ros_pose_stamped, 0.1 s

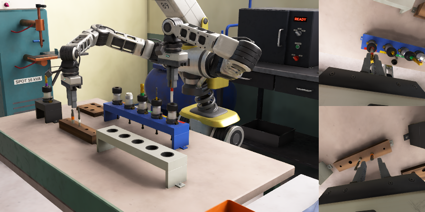R 533 -192 120, 0 0 -100, -13 -99 0, 33. L 308 174 236, 1 0 -100, 4 -100 0, 9. Base. Camera 1236 1234 561, -61 -74 -28, -77 63 0
right_pose: {position: {x: 0.5332, y: -0.1917, z: 0.1203}, orientation: {x: 0.998, y: -0.063, z: 0.000, w: 0.000}}
right_gripper: {position: 0.0333}
left_pose: {position: {x: 0.3076, y: 0.1744, z: 0.2363}, orientation: {x: -1.000, y: -0.022, z: -0.003, w: 0.002}}
left_gripper: {position: 0.0091}
base: {forward: 0.0000, left: 0.0000, turn_left: 0.000}

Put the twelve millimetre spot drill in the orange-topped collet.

right_pose: {position: {x: 0.5333, y: -0.1920, z: 0.1204}, orientation: {x: 0.998, y: -0.063, z: 0.000, w: 0.000}}
left_pose: {position: {x: 0.3060, y: 0.1753, z: 0.2335}, orientation: {x: -1.000, y: -0.022, z: -0.002, w: 0.002}}
left_gripper: {position: 0.0000}
base: {forward: 0.0000, left: -0.0001, turn_left: 0.000}
